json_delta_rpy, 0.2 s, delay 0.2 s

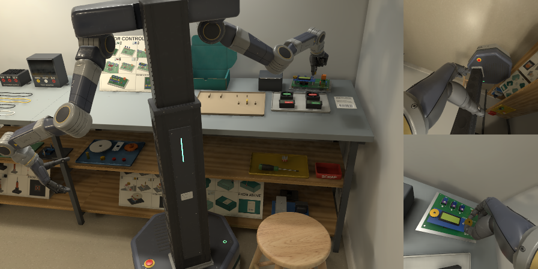R 239 -798 892, 0 1 -100, 67 -75 -1, 7, tips 16 32 124, 15 63 125, 7 45 63, -10 43 56, -22 42 51. L 26 425 748, 26 -89 -38, 48 -23 85, 96, tips 15 12 123, 21 -106 124, 4 -106 125, -13 -107 122, -28 -104 102. Base. Camera -1228 220 1545, 83 -24 -50, -30 -95 -6

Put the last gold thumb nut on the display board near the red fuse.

{"right": {"position": {"x": 0.3, "y": 0.0, "z": -2.4}, "grip": 0.00}}
